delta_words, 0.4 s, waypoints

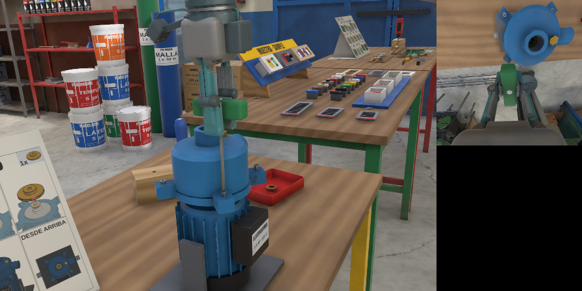R -5 141 535, 3 100 1, 54 -2 84, 20. Base. Camera 451, -2 31 95, 100 5 0

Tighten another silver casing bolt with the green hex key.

R down 7 ccw 9 close 8 B500500500
